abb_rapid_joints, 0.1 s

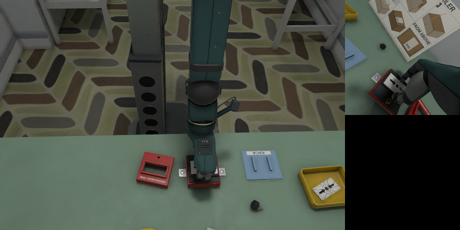R joints 89 76 90 -15 -3, 87 -543 47, -4 13 -99, 7 -99 -13, 21, tips 15 18 125, 15 65 125, 7 44 66. Torso joints 936. Base. Camera 15 -859 701, -1 60 -80, 100 3 1
MoveAbsJ [88.5,76.1,90.0,-15.4,-3.4], vmax, fine, tool0;
g_MoveTo 21.0;
Set_thumb [14.8,18.4,124.6];
Set_index [15.0,64.7,125.2];
Set_middle [6.6,44.2,66.2];
Set_torso [935.6];
Set_base [0.0,0.0,0.0];

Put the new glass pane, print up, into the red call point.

MoveAbsJ [88.7,76.5,89.6,-15.9,-3.5], vmax, fine, tool0;
g_MoveTo 6.1;
Set_thumb [15.8,30.4,122.6];
Set_index [15.9,58.3,123.5];
Set_middle [6.6,44.1,65.2];
